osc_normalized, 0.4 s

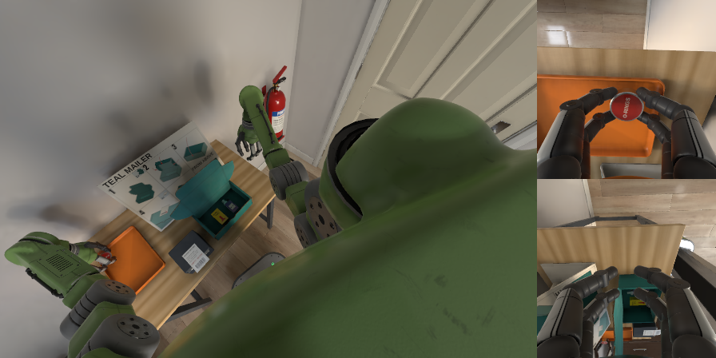R 528 -269 179, -5 20 -98, -98 -22 0, 22, tips 18 -19 147, 18 18 147, -18 19 147, -18 -19 147. L 545 429 36, 0 0 -100, 98 22 0, 24, tips 19 20 146, 18 -20 145, -18 -21 145, -18 21 145. Base. Camera 87 -39 820, 39 -30 -87, -61 -79 0

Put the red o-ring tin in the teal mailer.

[0.000, 0.000, 0.000, 0.000, 0.000, 0.000, 0.65, 0.000, 0.000, 0.000, 0.000, 0.000, 0.000, 0.000, 0.000, 0.000, 0.000, 0.000, 0.000, -0.006, 0.000, 0.390, 0.000, 0.000, 0.000, 0.84, 0.000, 0.000, 0.000, 0.000, 0.000, 0.000, 0.000, 0.000, 0.000, 0.000, 0.000, 0.000, 0.000, 0.000, 0.000]
